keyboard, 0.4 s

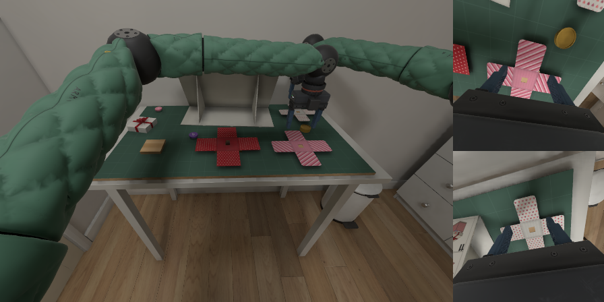R 351 325 815, -1 100 0, 100 1 2, 70. L 274 325 546, 0 100 0, 100 0 2, 83. Base. Head -1 39. Camera 413, 0 64 77, 100 0 0

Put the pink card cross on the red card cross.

R> q1 L> a2 f34 w2
